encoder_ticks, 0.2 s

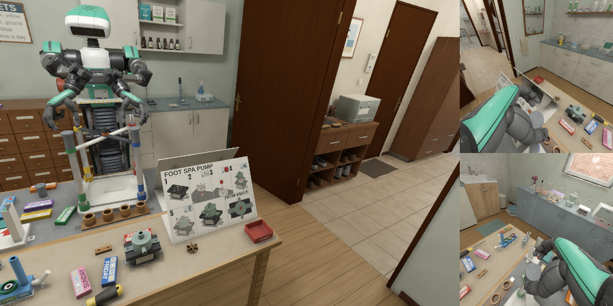R joints 87 -8 -50 16 11 -82 103, 724 -147 426, 35 10 -93, 26 -97 -1, 54, tips 15 12 125, 23 81 126, 6 81 125, -10 41 66, -21 39 59. L joints 80 4 -64 44 20 -76 115, 743 88 428, 53 -25 -81, -42 -91 0, 54, tips 15 -13 124, 23 -82 125, 7 -81 125, -10 -40 66, -22 -39 60. Torso joints 417. Base. Camera 1744 -28 772, -77 46 -44, 48 87 8
3035,1960,1482,2230,2171,1121,3220,54,15,12,125,23,81,126,6,81,125,-10,41,66,-21,39,59,2955,2091,1318,2543,2275,1188,3354,54,15,-13,124,23,-82,125,7,-81,125,-10,-40,66,-22,-39,60,417,0,0,2048

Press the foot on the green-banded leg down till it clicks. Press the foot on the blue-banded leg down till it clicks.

3008,1994,1482,2309,2172,1097,3216,52,15,14,125,23,80,126,7,80,125,-10,41,66,-21,39,59,2954,2094,1317,2548,2278,1193,3344,52,15,-14,124,23,-80,125,7,-80,125,-10,-40,66,-21,-39,59,417,0,0,2048
